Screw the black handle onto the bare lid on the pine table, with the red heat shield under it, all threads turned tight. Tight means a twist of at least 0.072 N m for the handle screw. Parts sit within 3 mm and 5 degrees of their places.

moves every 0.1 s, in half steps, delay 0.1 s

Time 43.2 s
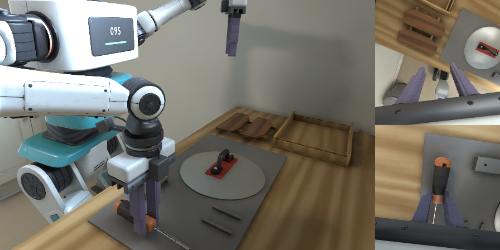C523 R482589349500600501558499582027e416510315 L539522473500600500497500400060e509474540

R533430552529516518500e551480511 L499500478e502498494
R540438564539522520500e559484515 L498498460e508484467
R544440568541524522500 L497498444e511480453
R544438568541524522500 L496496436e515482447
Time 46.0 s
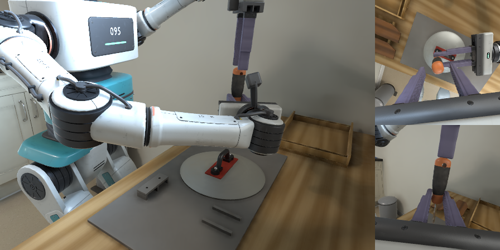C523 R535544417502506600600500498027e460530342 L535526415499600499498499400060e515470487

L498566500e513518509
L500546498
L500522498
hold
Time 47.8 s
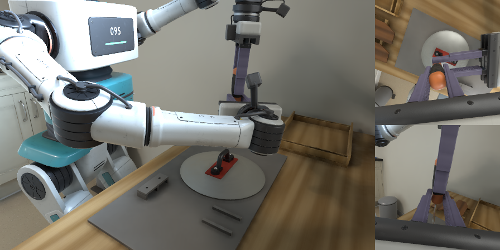C523 R535544417502506600600500498027e460530342 L535539415499600499498499400029e517474488

hold
hold
hold
R499502486500502500500 L500498500500482500500
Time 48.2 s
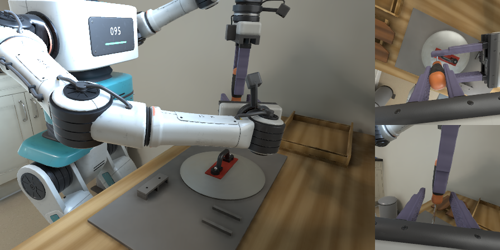C523 R535544417502506600600500498060e460530342 L535539415499600499498499400029e517474488

R500506462502508500500 L500498502502452500500
R497518438502514500500 L500498500502430498500
R490534422500516500500 L500500500502424498500e490482497
R484546421500518500500 L500508500500424500500
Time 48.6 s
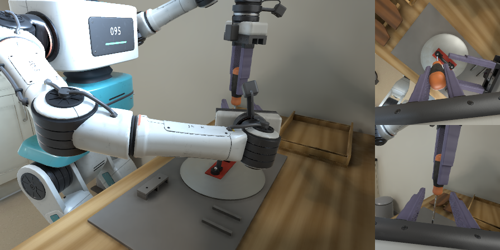C523 R534548405511505599599500489060e453532335 L535539415500600500543500410029e515471487

R480552427502518498500 L500522500500422500500
R481548441502514498500 L500536500500440500500
R484534459500510500500 L498542500500472500500e502506500
R491518478 L500540502e504508502
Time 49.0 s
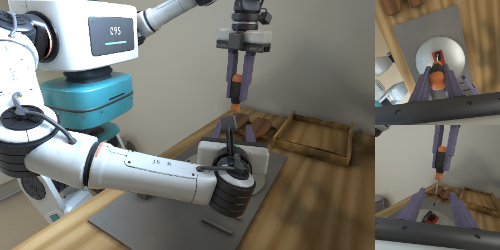C523 R530558392522504597598500478060e442537330 L535547415500600500577500436029e515472487

R498506492500502500500 L500530500e506512502
L500520500e504508502
L500508500e500502502
Le498498502
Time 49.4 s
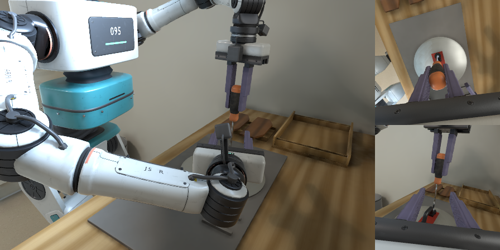C523 R529559391523504597597500477060e441537330 L535551415500600500577500436029e516474487

L500498500
hold
L500502500498500500500
L500506498
L500510498498500500500
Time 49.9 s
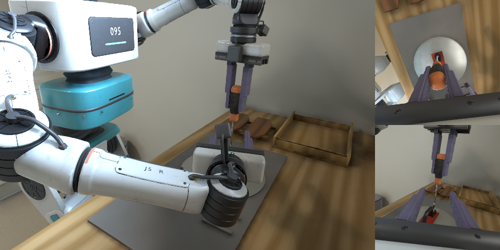C523 R529559391523504597597500477060e441537330 L535552415500600499577500436029e517474487

L500512498
L500510500
hold
L500508500
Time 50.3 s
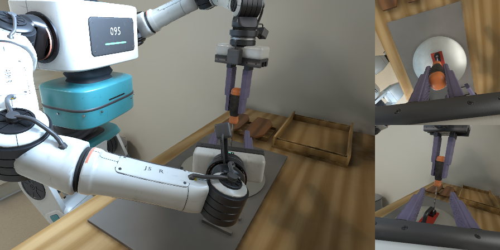C523 R529559391523504597597500477060e441537330 L535553415500600499577499436029e517474487

hold
hold
L502508500498550502500
L502508500500600502500e512524503
L502508500500616502500e510522501
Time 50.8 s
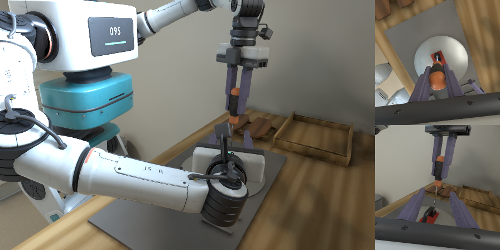C523 R529559391523504597597500477060e441537330 L535553415499600499548500412029e518477488

L500508500500618500500e510522503
L498508502500618500500e510524503
L498508500500618500500e508522502
L498508500500618502500e508522498
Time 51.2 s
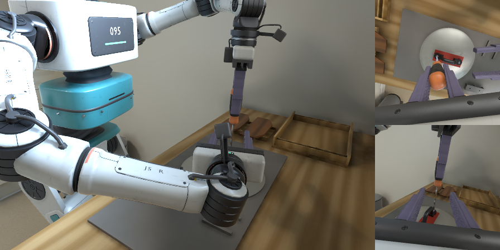C523 R529559391523504597597500477060e441537330 L535553414499600500462499407029e520481488

L498508498500618502500e508522496
L498508498500618500500e506518498
L500508498500618500500e506518496
L502508500500618502500e506520498
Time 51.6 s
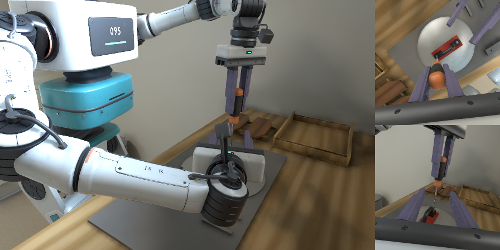C523 R529559391523504597597500477060e441537330 L535553414499600501404500471029e521484487

L502508502500620500500e506518502
L500508502500620500500e506518502
L498508502500618500500e506516502
L500508502500618500500e504512506
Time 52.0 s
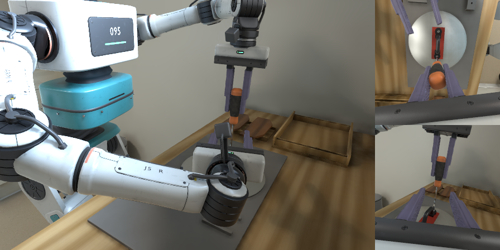C523 R529559391523504597597500477060e441537330 L535553414500600502418499557029e522487487

L500508502500618500500e504512506
L500508502500618500500e504512508
L500508502500618500500e504514508
L502508502500618500500e504514508
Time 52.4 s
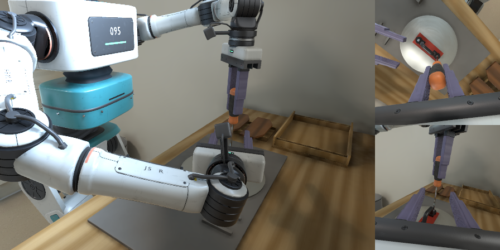C523 R529559391523504597597500477060e441537330 L535553415502600501493499600029e523489488

L502508502500618500500e506518506
L502508500500618500500e504514508
L502508500500608500500e504514504
L502502500500560500500e502508502
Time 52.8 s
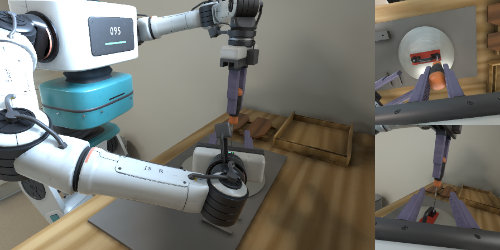C523 R529559391523504597597500477060e441537330 L535553415502600500571499570029e523492489

L502496500500504500500
L500496500500448500500
L500496500500408500500e496486500
L500498500500392500500
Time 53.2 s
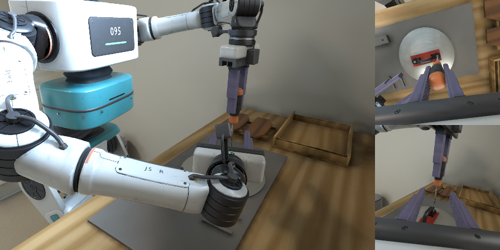C523 R530559391523504597597500477060e441537330 L535553415501600500547499588029e523491489

L500498498500388500500
L500500498500388500500e496488496
L498500500500388500500
L498500500500388500500
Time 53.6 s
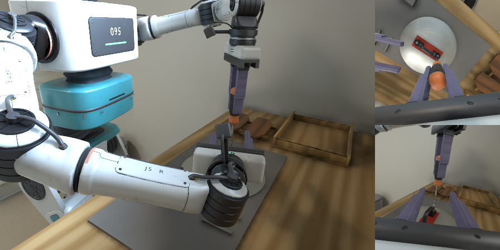C523 R529559391523504597597500477060e441537329 L535553415501600501463500593029e522489488

L500500500502388500500e496488494
L502500500502388500500
L502498500500388500500e496486498
L500500500500388500500
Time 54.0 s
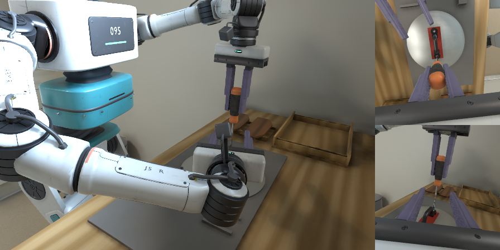C523 R529559391523504597597500477060e441537330 L535553414500600502406499533029e522486487

L500498500500388500500
L500500498500390500500e494484500
L502500500500390500500
L500500500500388500500
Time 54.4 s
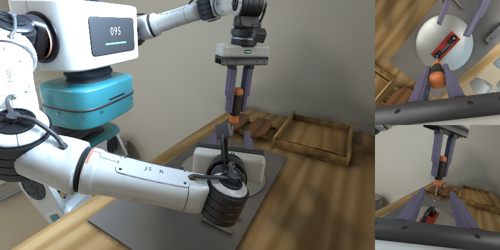C523 R529559391523504597597500477060e441537330 L535553414499600501413499451029e521483487

L500500500500388500500e494484502
L500500502500388500500
L500498500500388500500e492480504
L500498500500388500500
